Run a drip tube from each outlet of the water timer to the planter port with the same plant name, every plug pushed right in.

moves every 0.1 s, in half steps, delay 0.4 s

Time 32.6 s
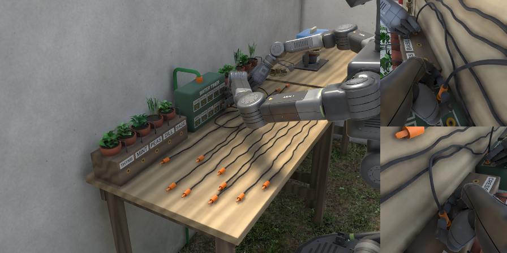C526 R568671703460574553451531419003t518534606i519558607m506545563r490543556l478542551e664605668 L531671647446579529443491418003t519466607i519442608m506455563r490457556l478458551e546628538

R496496500i504479485 Lt502476485
R494496502t502523485m500501499 L492498499502502502500m500499499
R492496505504496502500 L488498501506504506500l500499500
R489496507504494504500 L484498503507504511500
R490496505504494504500 L480498503507502511500
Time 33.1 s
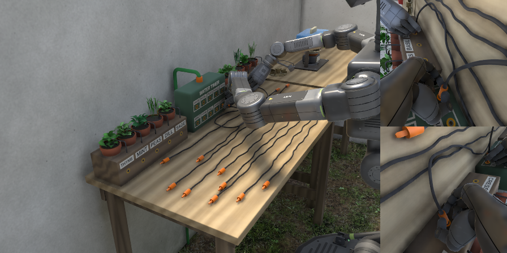C526 R568671703460574553451531419002t518534607i519558608m506544564r490543556l478542551e664605668 L531671647446579529443491418002t519466607i518442608m506456563r490457556l478459551e546628538

R490494505502498504500 L482498503504502506500
L482496501
R492494505502500502500 L486496501502500502500
R496494502 L490496497
R498494502 L492498495
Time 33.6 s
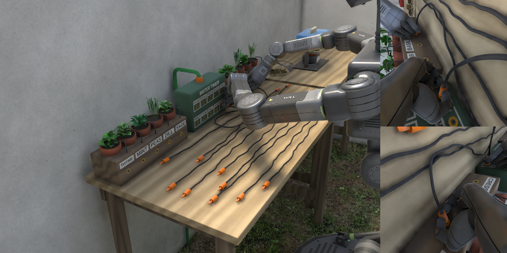C526 R567671703456573553453532418003t520534607i518558607m506545563r490543556l478542551e663606668 L529671648443575534441491420002t521465607i518442608m506455563r490457556l478458551e545629537

hold
hold
Rt499518489i504483490 Lt498483489i504518489
Rt499507497i501494497 Lt499494497i501507497
Rt500499500i500501500 Lt500501500i500499500
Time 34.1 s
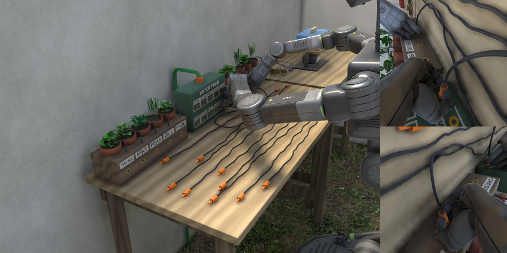C526 R567671703456572553453532418003t520534607i518558607m506545563r490543556l478542551e664606668 L529671649443574535440491420002t521465607i518442608m506455563r490457556l478458551e545629537

Rt500498500
Rt500497500i500502500 Lt500502500i500498500
Rt500497500i500502500 Lt500503501i500498500
Rt500497500i499504500 L494498498t500504501i499497500
Ri499503500 Lt500503500
Ri500501500 Lt500501500
hold
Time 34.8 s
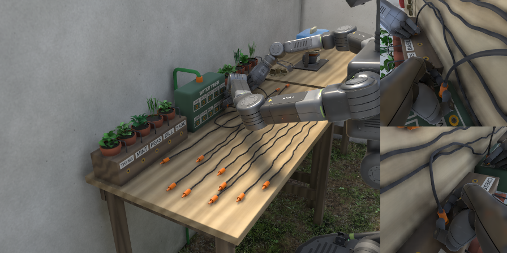C526 R566671704455572553453532418006t520532607i518560607m506545563r490543556l478542551e664606668 L529671648442574535441491420005t521467607i518439608m506455563r490457556l478458551e545629536

R500498498 L496498496
R504498494500502500500 L502500494
R511498491 L509500491500496498500l499500500
R515498487500504500500i500501500m500500501r500500501l500500501 L515500489
R517498485t499500500m500499505r500499502l501498503 L517500487t499500499m500501504r500502503l501502502
R517498485t498501500m500498507r500498506l500499503 L519500487500498500500t497500499i500499500m500502507r500501503l501501503
R515498487500502502500t498501500m500498508r500499504l501498505 L517500489m500502507r500502507l501501504
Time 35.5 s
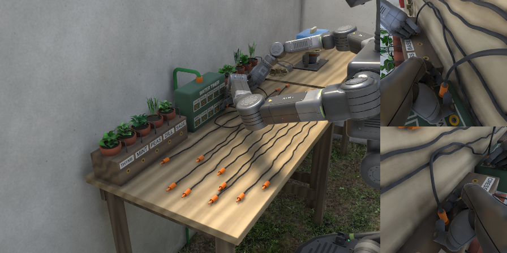C526 R566671704455572553453532418010t520529607i518562607m506545563r490543556l478542551e664606668 L529671648442574535441491420009t521470607i518437608m506455563r490457556l478458551e545629536

R509498491m500500506 L513500493500498500500t498500500m500500506r500501505l500501503
Rt499500500r500500502l500500503 Lt499500500m500500505r500500504l501502504
Rm500500502r500500502l500500502 Lr500500502
Rr500500502 Lt499500500m500500502r500500502l501501503
R500498496m500500501r500500502l501500501 Ll500500502
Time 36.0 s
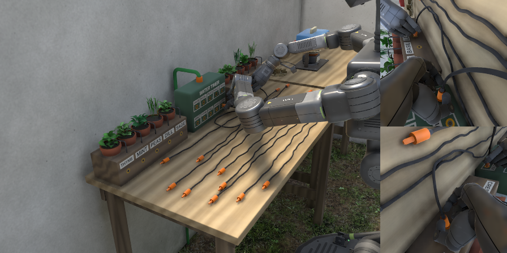C526 R570671701456571554451531419008t519530607i518563607m506543570r490541561l478540555e669605668 L533672646442574533443492419008t519470607i518436608m506457569r490459560l478459554e544631534

Rr500500502l501500501 Lr500501501
hold
R502498498r500499501
hold
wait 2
R500496498t500503500i500498501 L500496496t500497500i500503500
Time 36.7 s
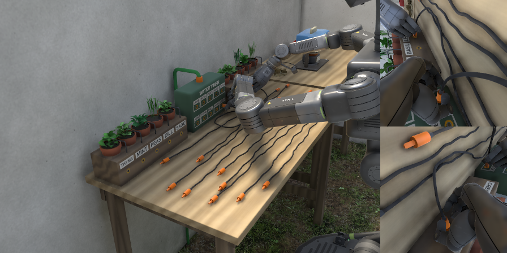C526 R570671701456571554450531419009t518530607i518564607m506543574r490541565l479539559e670605668 L533672646442574533443491418009t517470607i518436608m506457574r490460566l479461559e544631534

R502496500t500505500i500496501 L498494496t500495500i501506500
Ri500495500
R500496498i500495500 Li501506500
Rt500502500i501495500 Li500506500
Ri501495500 Lt500499500i500506500
R500496498t500502500i501495500 L500498498t500502499i500501499
R498496500t500502500i500500499 L498500500t500496497i501505496m500500499r500499499l500500499
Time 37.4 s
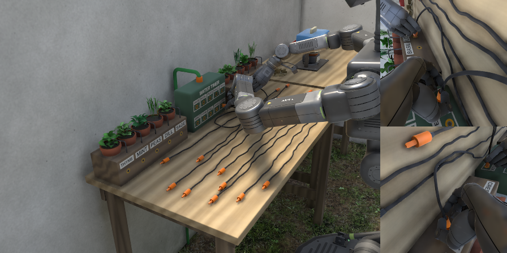C526 R571671701456571554450531419003t518534607i518560608m506543574r490540566l479539559e670605668 L533671646442574533443492418002t518466607i518440608m506457574r490460566l479461559e544631533

R496496502t500501498i500497498 L494500500t501491495i502509494m500500497r500500497l501500497
R492496503t500505496i501493496m500500498r500500498l500500498 L490500501t501490496i502510495
R486496505t500509494i502489494m500500497r500500497 L484500503t501491496m500500497r500500497l501499497
R481494507t500511495i502488494m500500497r500500497l501500497 L480500505t501490496i502510495m500500497r500500497l501500497
R477494510m500500497r500500497 L474498506m500500497r500500497l500500498
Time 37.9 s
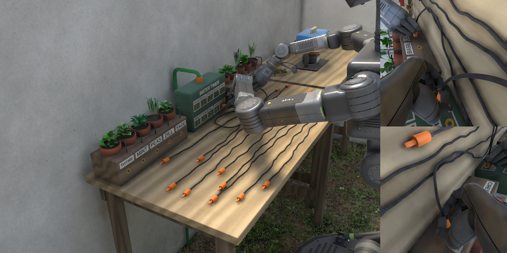C526 R571671701456571554450531419000t518536607i519555609m506544574r490540566l479539559e670605668 L533672646441574533443491418000t518465606i519446608m506457574r490460565l479461559e544631534

R475492514m500500497r500500497l501501498 L467498508t500491496m500500497r500500497l500500498
R475494514502500500500t499510495m500500497r500500497l500500498 L465498510m500500497r500499497l500499498
R477496512m500500497r500500497l500500498
R479498511 L466498506i502509496m500500497r500499498l500499498
Rm500500497r500501497l500501498 L472496504
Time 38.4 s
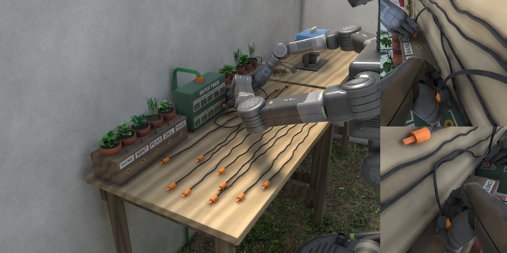C526 R570671702456572554451531419000t520536606i520554608m506544571r490540562l479539556e667606668 L532672646442574533442492419000t519463604i519447606m507457569r490460561l479461554e545631535

hold
Rm500500497l500501498 Lm500499498r499499499l500499499
hold
R483496509t498509496i500491495m500501499r500501500 L476496502t500492498i501507497m500499500r500499500l500499500
R490498503t497502499i499498498m500500504r500500503l501499503e502492500 L484496501t499499501i500499500m500501505r500501502l500500503
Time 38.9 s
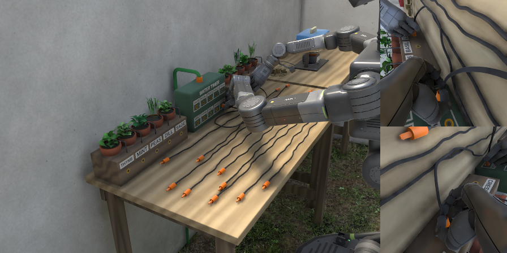C526 R569671702457572554451532419000t521536605i521554607m506544566r490540558l478540553e665607668 L531672647442574534442491419000t519463604i519447606m507456564r491459557l479459551e545631536

R498498500t497495502i498507500m500501508r499502506l500499504 L492496497t499506503i499490502m500501506r500501505l501502507
R504498494t496492502i497511501m500501508r500499507l500499506 L502496496t498509504i498488502m500501506r500501508l500502504
R505498492t496491503i498512502m500500506 L506496496t499509503i498488503r500501507l500501502
R504498494t496492502i498506501m500499504r500499503l501499504 Lt500504500i498490503m500500506l500500502
R506488494r500500502l501500502 L510488495i500498500r500500502
R513474491t499499500 L515472489i500501500e492484495
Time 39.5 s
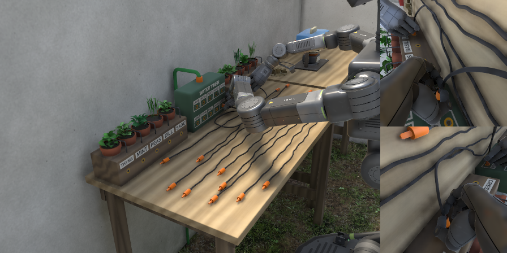C526 R568671702456572554451532419001t521535605i520557606m506544569r490542561l478540555e666605668 L531673647441574533443491418002t518466605i519443605m507457568r490459560l479460556e545631535

R517462487500502500500t501502500 L517458485500498500500l500500501
R519456487500504502500 L515452481t500499500
R519462487500510502500 L508456470500490500500l500500501
R519468491500518504500 L495462456502480500500
R517476493500526504500 L482474443502470500500
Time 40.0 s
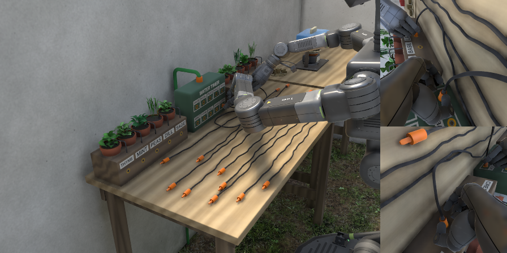C526 R571668701456571555450532419013t517527607i517566608m506544574r490540566l479539560e671603668 L533668645441574533443491418012t518472606i517434608m507457574r490460566l478460558e543629533

R516482495500532506500 L470484436502464500500l501501501
R514486497499536508500 L467492433502460500500
R516490499499536508500e516478497 L465496433502460500500
R514492499499536508500e512478497 L464496435502460500500
R512492499499534508500 L464494437502460502500
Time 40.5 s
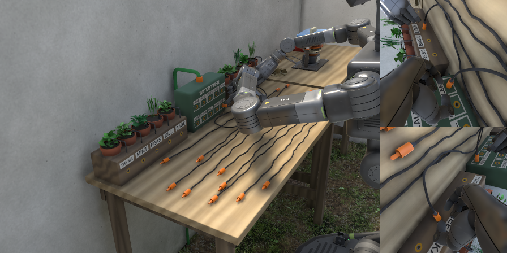C526 R575661699463570560439530427012t517528607i517566608m506544574r490540566l479539560e677599668 L532661636437574524456492410011t518471606i517434608m507457575r490460566l478460559e540627527

R512496499497536508500 L464494435502460502500
R512496501497536508500 L464494435502462500500
R512496501499536508500 L462496435502462500500
R512494501499536508500 L462494435502460500500e493500479
R512494503499536508500 L462494435502460502500e493498479
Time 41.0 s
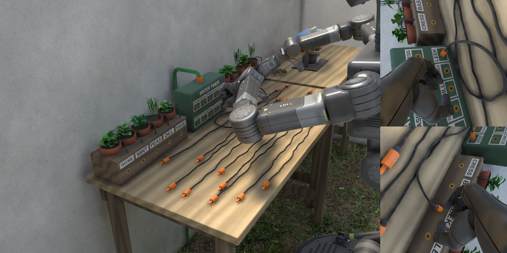C526 R579659700477569569418524448012t518528607i517566608m506544574r490540566l479539560e681595667 L523660619432573503489494401011t518471606i517434608m507457575r490460566l479461560e537631519

R512496503499536508500 L462494435502460502500e493498481
R510494503499536508500 L462496435502460500500
R510496501499534508500 L462496435502460500500
R512494503499534508500 L463494433502460500500
R514496503499534508500e486500501 L462494435500462500500
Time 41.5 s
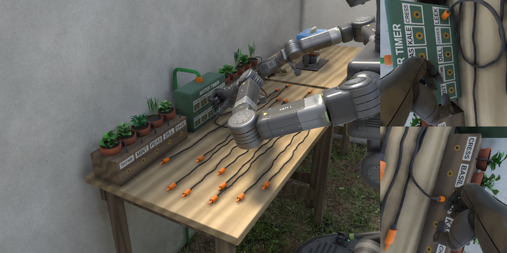C526 R583659701497569572404517479012t518528607i517566608m506544574r490540566l479539560e682597668 L513659601435573480526497404011t518471606i517434608m507457575r490460566l479461560e536632511

R514498503500536506500 L461494433500462500500
R512498503500536506500 L459496431502462502500
R512500503499536508500 L455500425502460502500
R514498503499534508500 L453500421502462500500
R516500503500534506500 L452504416502468500500e493494457
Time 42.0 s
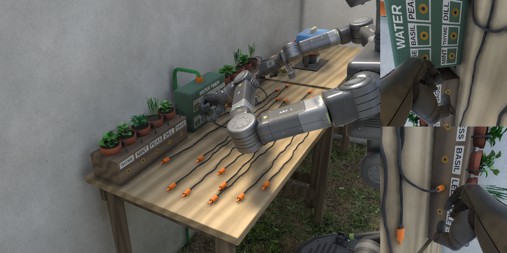C526 R586659702512570571401511505012t518528607i517566608m506544574r490540566l479539560e680598668 L505658586444574462554498416011t518471606i517434608m507457575r490460566l479461560e535632507

R516502505500536506500 L452506414502474500500
R518506505500536506500 L456510419500480500500
R520508505499536508500 L457512421500486500500
R524516508501532508500e484504499 L459516425500492500500
R527526510502530506500 L459516425
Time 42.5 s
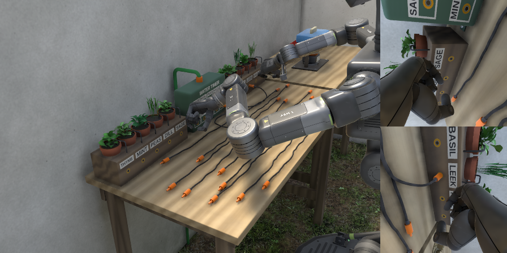C526 R591660704530572563408505538012t518528607i517566608m506544574r490540566l479539560e674600668 L492659564459574447578500438011t518471606i517434608m507457575r490460566l479461560e534632496

R530534508500522504500 L465516433
R528540506500512502500 L470516442
R522532506 L479510458
R512516503 L491502479
hold
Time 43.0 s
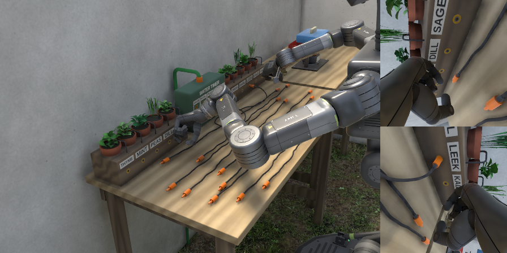C526 R596664706541574554420500560012t518528607i517566608m506544574r490540566l479539560e671601668 L483663547463574445583500444011t518471606i517434608m507457575r490460566l479461560e535631484

hold
hold
L500498498
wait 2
R500496500
hold
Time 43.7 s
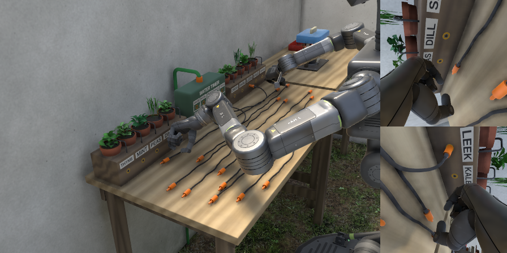C526 R600670707542574552422500563012t518528607i517566608m506544574r490540566l479539560e672604668 L479665540463574445583500444011t518471606i517434608m507457575r490460566l479461560e536631477

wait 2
Lt503499501i500497502
Lt524486502i499483509m499501515r500501505l500500501
Lt542469495i500449505m497471545r498493532l499500515
Lt542452482i503439494m497418543r494453553l492478540
Lt521446470i510447481m499399512r490408532l483435536
Lt496453469i509473483m501427485r493411500l480421508
Lt488472481i505490493m501470483r500444478l485443485
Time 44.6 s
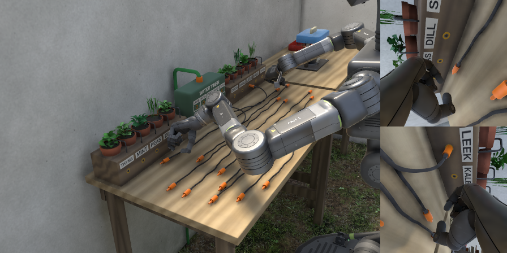C526 R599670707542574552422500563012t518528607i517566608m506544574r490540566l479539560e672604668 L479665540463574445583500444010t525468608i517428612m506458579r490460568l479461560e536631476

Lt495491493i503497498m500486490l495478485
Lt498504506i503503502m499511504r502501501l499497497
L493494512502502502500t493512514i504514510m500568503r504543515l503522513
L495496508t484517517i503515511m500595467r507588493l514565509
Lt477518513i503517510m501573444r507587450l520578475
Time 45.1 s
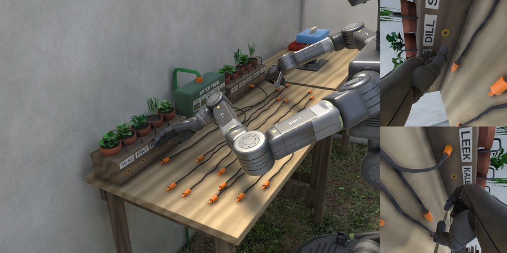C526 R600670706542574553422500562012t518528607i517566608m506544574r490540566l479539560e672604668 L480665539463574444583499445019t561399574i523366606m505365617r481366607l459385593e536631476

Li502512506m500527451r507549442l514553455
Lt490507504i502508504l508515462
L502498498t497502500m500500493l503500486
Lt499502500i500502501m500499495r500499495l501499495
L500506500r500498496l500500496
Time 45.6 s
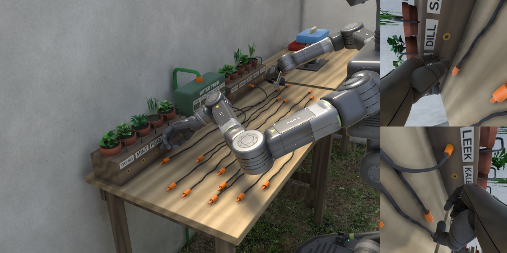C526 R599670707542574552422500563012t518528607i517566608m506544574r490540566l479539560e672604668 L479665541462574445583500444000t543415592i527382618m505458589r489454598l470448595e536631477

L498518502m500499498l500499498
L496526502t499500500l500500498
L496528502t499500500
L498524500
L500524500
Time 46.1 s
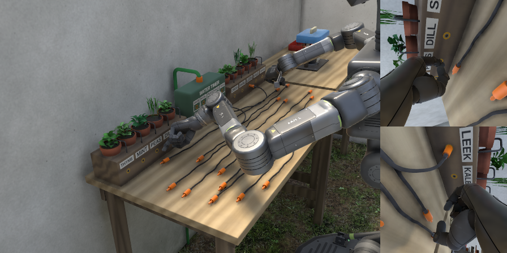C526 R599670707542574552422500563012t518528607i517566608m506544574r490540566l479539560e672604668 L479666540462574445583500444000t533422594i529390622m505460564r490463560l478463555e536632477

L502518498
R502498498 L508514495
L515508489
L521504483
L525500480e499496480
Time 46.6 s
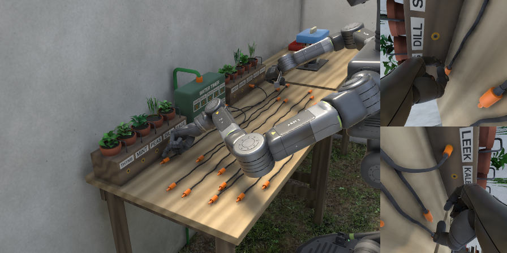C526 R599670707542574552422500563012t518528607i517566608m506544574r490540566l479539560e672604668 L478672541463574445583500444000t533422594i529390621m505460564r490462559l478463554e537634477

L527498480
L525494484
L519484485
L513474491
L504464494
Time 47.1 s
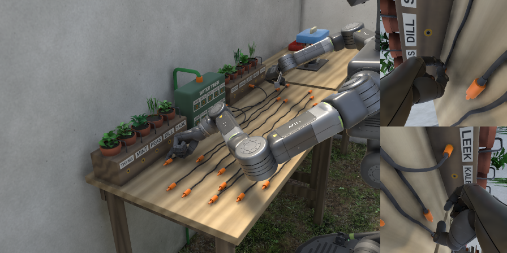C526 R600670707542574552422500563012t518528607i517566608m506544574r490540566l479539560e672604668 L482675538462574445583500444000t533422594i528390621m505460564r490462559l478463554e538635474

L500468500
L500480500
hold
hold
hold
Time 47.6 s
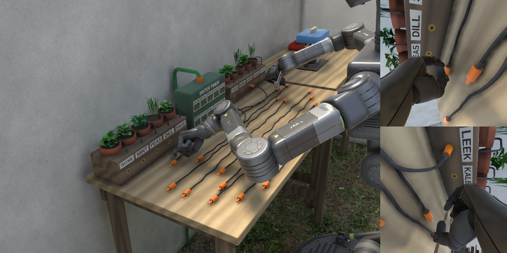C526 R600670707542574552422500563012t518528607i517566608m506544574r490540566l479539560e672604668 L486671536462574445583500444000t533422594i529390621m505460564r490462559l478463554e538633471

Lt500502502i499500500
Lt499516516i496501501m500500502
Lt494543530i491502502m501499505r500500502l500500501
Lt488574527i490504502m501498507r500499505l501500502
Lt485570512i491504501m501499506l501499504
Lt488548499m500498505
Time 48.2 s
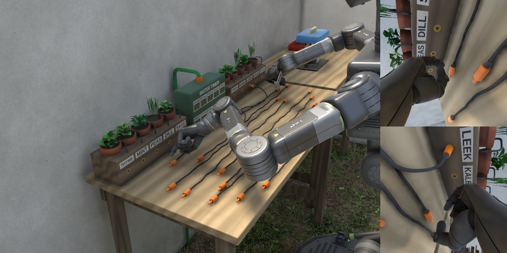C526 R600670707542574552422500563012t518528607i517566608m506544574r490540566l479539560e672604668 L486668536462574445583500444000t533423596i528390621m505460564r490462559l478463554e537633471

Lt493522495
Lm500498502r500499501
Lt499503499l500499501
Lr500499501
Lr500499501
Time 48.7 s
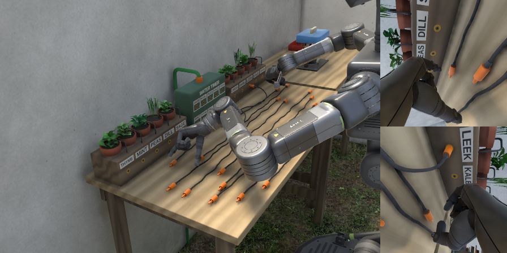C526 R600670707542574552422500563012t518528607i517566608m506544574r490540566l479539560e672604668 L486668536462574445583500444067t517507625i515394623m506458573r490461564l479462558e537633471

Ll500500501
hold
L500498500t500495501i500512502
L496500502500498500500t500490502i500517500
L494500504t500488501i500516495
L492498503500498500500t500489499i500513487
L490498503500498500500t500490494i501512484
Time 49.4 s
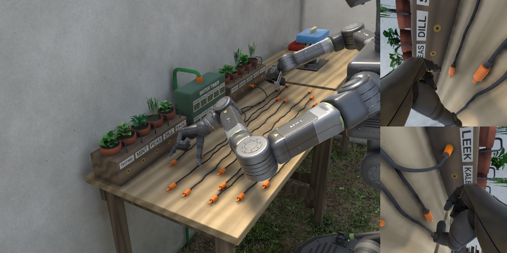C526 R600670707542574552422500563012t518528607i517566608m506544574r490540566l479539560e672604668 L486668536462574445583500444072t515512623i515394623m506456574r491460566l479461560e537633471

L490498505500496500500t500489488i501510489
L490500505500496500500t501489484i502510495
L487500507500496500500t501489488i501510500
L486500505500496500500t501488493i500505500
L487500507t501489498i500504500
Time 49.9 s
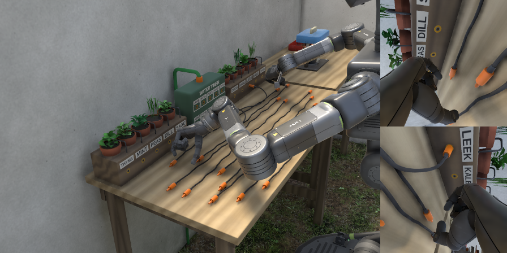C526 R600670707542574552422500563012t518528607i517566608m506544574r490540566l479539560e672604668 L484669537464574444584500445039t515494621i516422610m506456574r491460566l478461560e537633473

L487500507500496500500t501493500i500501500
L487500507t500502500i501504499m500500499l500500499
L488498505500496502500t500503500i500502500m500501500l501500500
L488498505500496502500t500498499i500501500m500500501
L488500505m500500501
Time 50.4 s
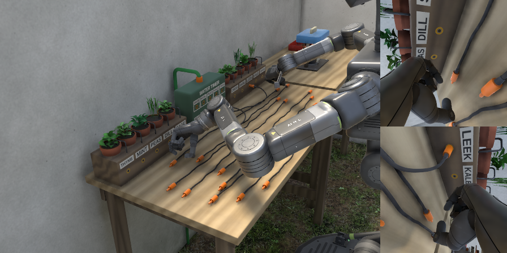C526 R599670707542574552422500563012t518528607i517566608m506544574r490540566l479539560e672604668 L481669539466574443585500448018t517477607i517432608m506456574r491460566l478461560e536633477

L490500505502496500500t500495500
L490500505t500498499i500504499m500500499l500500499
L492500505500498500500t500499500i500500501m500499500l499500500
L492500503500498500500i500499500m500499500
L494498504500498500500m500500501
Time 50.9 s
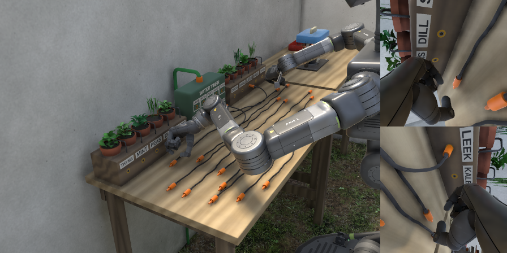C526 R600670707542574552422500563012t518528607i517566608m506544574r490540566l479539560e672604668 L477669540467574441587500451014t517474606i517435608m506457574r491460566l479461560e536634481

L494498502l501500500
hold
hold
hold
R502516500500502500500e492500499 L502506498
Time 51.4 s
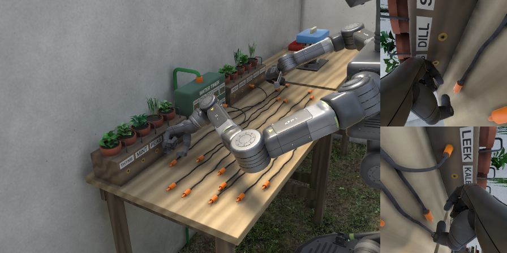C526 R600670707542574552422500563012t518528607i517566608m506544574r490540566l479539560e672604668 L475670542469574441588500453012t517472606i518435608m506456574r491460566l478461560e535634483

R502532502 L502514500
R500538504 L502520500500498500500
R496530506 L500522500
R487516511 L500518498
R479504517 L502516498
L502512498
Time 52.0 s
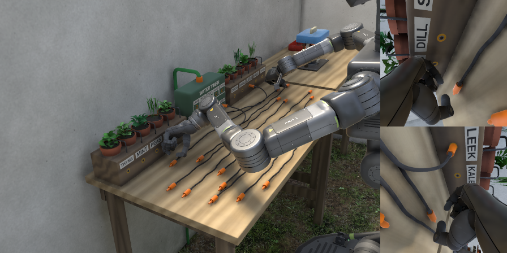C526 R600673707542574552423500563012t518528607i517566608m506544574r490540566l479539560e671605668 L474671542469574441588500453012t517472606i518434608m506456575r491460566l479461560e535634484

R496498500 L500512498
L500506498
hold
hold
hold
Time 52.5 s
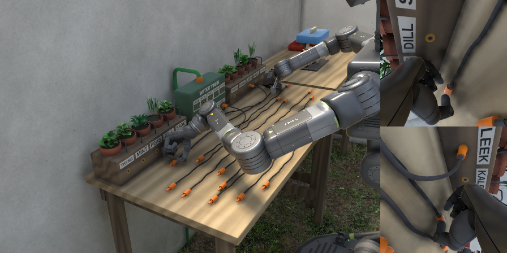C526 R596678710542574552423500563012t517528607i517566608m506544574r490540566l479539560e667607668 L474676542469574441589500454012t517472606i518434608m506456575r491460566l479461560e536636485

hold
hold
L502498500
hold
hold
L500498498
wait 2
